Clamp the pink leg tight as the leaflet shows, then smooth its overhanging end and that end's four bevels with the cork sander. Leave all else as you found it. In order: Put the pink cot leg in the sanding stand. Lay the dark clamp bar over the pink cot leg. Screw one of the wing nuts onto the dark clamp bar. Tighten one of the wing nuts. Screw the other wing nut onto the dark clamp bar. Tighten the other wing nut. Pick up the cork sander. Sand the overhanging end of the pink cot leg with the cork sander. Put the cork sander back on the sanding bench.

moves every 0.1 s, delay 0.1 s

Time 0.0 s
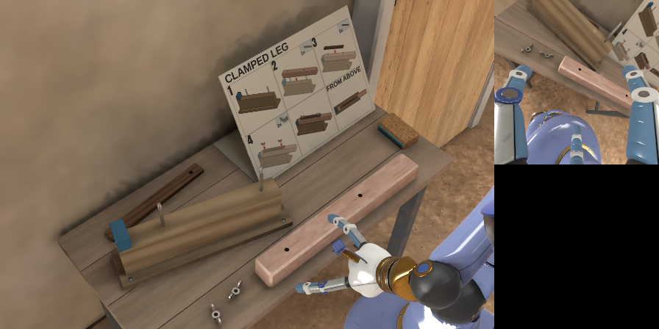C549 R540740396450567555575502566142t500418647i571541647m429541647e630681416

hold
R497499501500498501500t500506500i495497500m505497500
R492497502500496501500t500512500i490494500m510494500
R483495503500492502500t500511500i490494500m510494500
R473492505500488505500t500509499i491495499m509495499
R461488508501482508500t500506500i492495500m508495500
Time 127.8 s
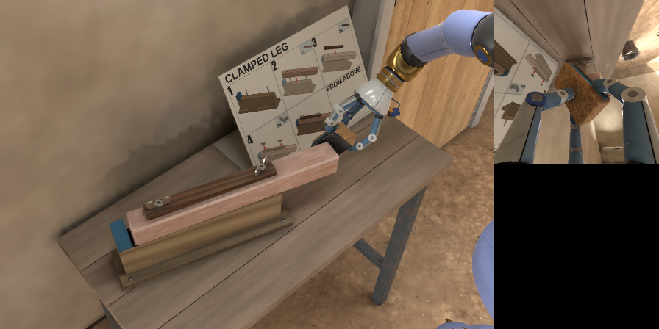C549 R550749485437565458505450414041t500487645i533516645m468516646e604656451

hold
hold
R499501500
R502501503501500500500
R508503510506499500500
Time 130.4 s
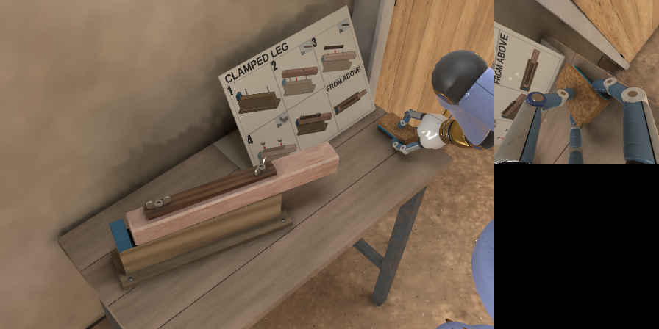C549 R599779519451561562538579452040t500488644i533516645m468515645e593674450

R502503501i452486473m548488471
R501503500t499510495
R500503500i452487472m549488470
R500500500t499509496
hold
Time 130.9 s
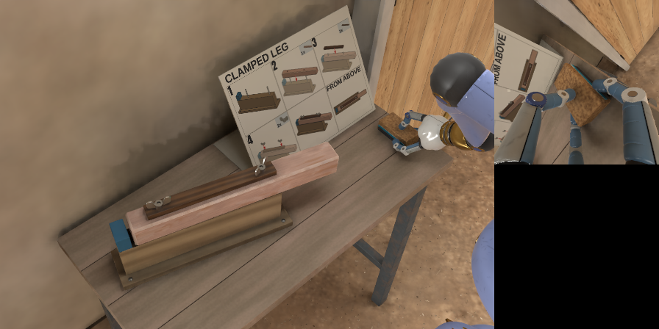C549 R599780519451561563537579452039t500489644i533517645m468516645e593675451

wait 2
Rt499508496
hold
Ri453486472m548486471
Rt500504498i475490491m526491490
R500499500t500499500i500500501m500500501
R500498500i500501500m500501500
Rt500499500i500502500m499502500
R500498500t500498500i500501499m499501499
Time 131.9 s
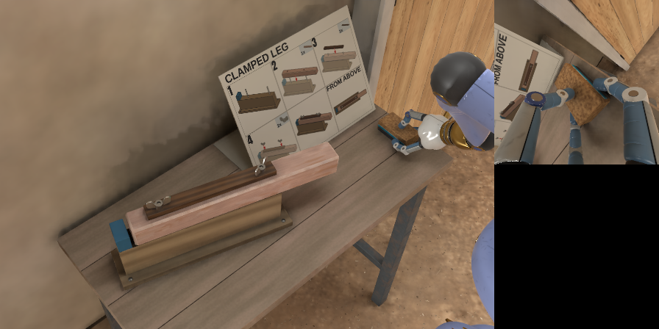C549 R599779519451561563537579452044t500488644i535518646m466517646e593675451

R500498500t500497500i501501500m499501500
R500498500t500484501i507506500m493506500
R500498500t500473502i512509500m488509500
R500498500t500471502i515510500m486510500
Rt500477501i512508500m488508500
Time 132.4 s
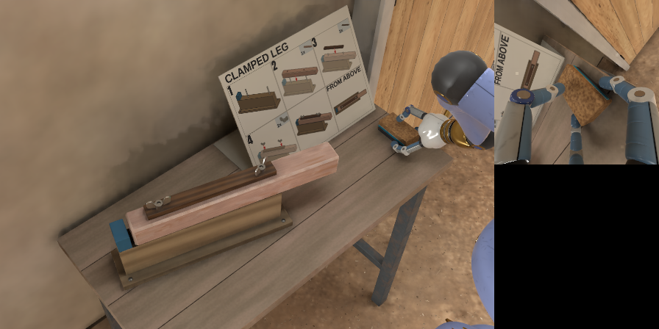C549 R599778519451561563538579452080t500461646i546526646m455525646e593674450

Ri506504500m494504500
Ri501501500m499501500
Rt500495500i501501500m499501500
R500498500t500491500i505503500m495503500
R501495499i504502500m496502500
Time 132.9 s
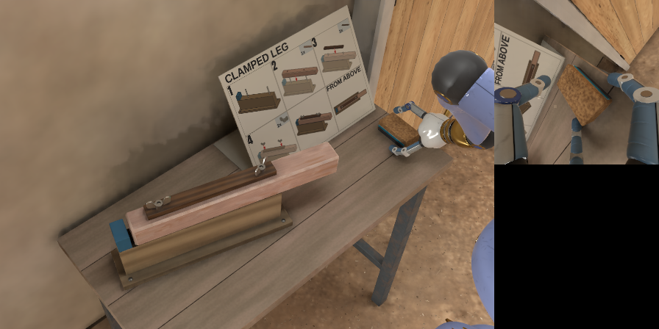C549 R599778519451561563538579452103t500444647i554531646m447530647e593673450

R502490497i501501500m499501500
R503483496499500500500i498499500m502499500
R504476494497500498500i497498500
R504471492494501495500i497498500m502499500
R504466489490501491500
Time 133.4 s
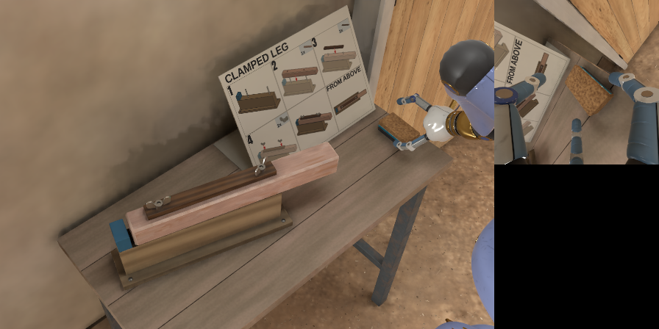C549 R601768516454565560540576448105t500440647i553530646m447530646e595661445

R505462486486501487500
R506462486484501486500
R506466487485501487500
R505468489486500487500e539458481
R504469492488500488500e523474480
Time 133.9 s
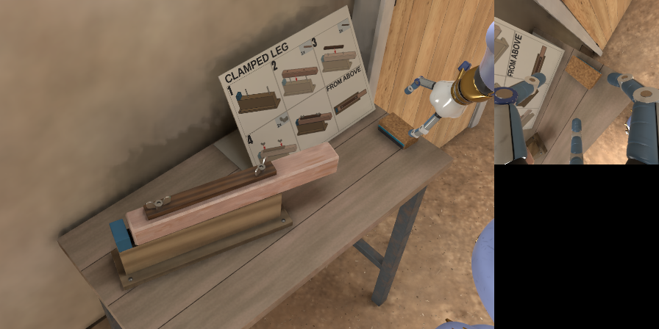C549 R604750508473587541554549432104t500440647i552530646m448530646e613632431

R504473495490501489500e503489480
R503482496492501491500
R502489497495501494500
hold
hold
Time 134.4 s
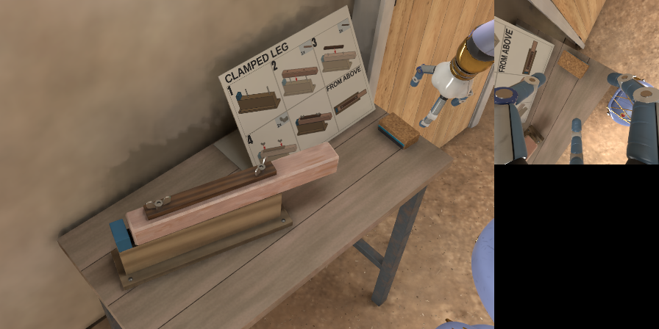C549 R606741506485594531558534426104t500440647i552530646m448530646e612630424

hold
hold
hold
hold
hold
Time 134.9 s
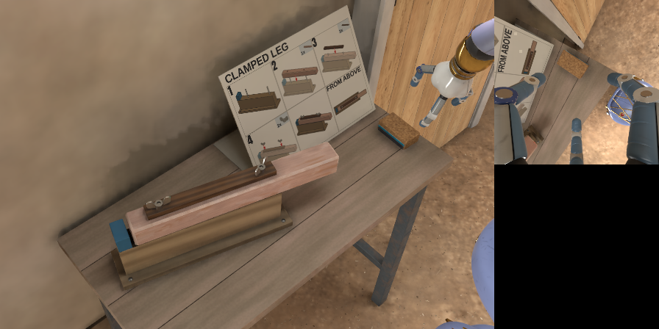C549 R606741506485594531558533426104t500440647i552530646m448530646e612630424

hold
hold
hold
hold
hold
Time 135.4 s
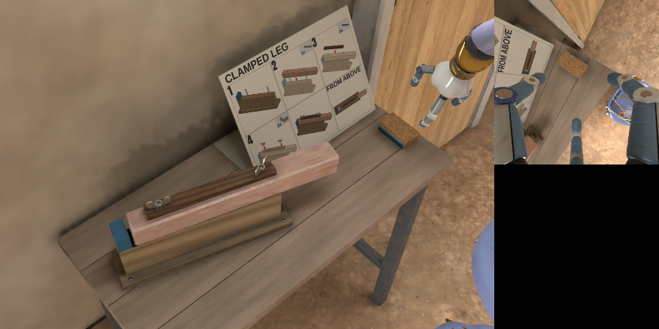C549 R606741506485594531558533426104t500440647i552530646m448530646e612630424

done
